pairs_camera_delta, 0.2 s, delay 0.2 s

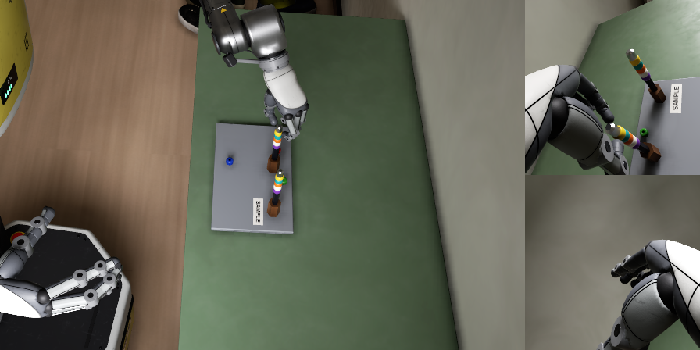R -241 85 1015, 64 -63 44, 77 57 -29, 104, tips 9 -10 133, 25 112 135, 7 113 135, -11 113 131. L 37 -99 1688, -8 59 81, -60 -68 43, 13, tips 16 -31 122, 18 -71 124, 7 -47 80, -11 -43 71. Base. Camera 1444, 9 -59 -80

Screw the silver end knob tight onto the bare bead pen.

R: position x=+0 y=+0 z=+0 rotation rx=+0.0 ry=+0.0 rz=-0.1 | L: position x=+0 y=-1 z=-1 rotation rx=-0.1 ry=+0.3 rz=+0.5 grip=-2 thumb thumb_x=+0 thumb_y=-2 thumb_z=+0 index index_x=+0 index_y=+2 index_z=+0 middle middle_x=+0 middle_y=+0 middle_z=+0 ring ring_x=+0 ring_y=+0 ring_z=+0 | base forward=+0 left=+0 turn_left=+0.0
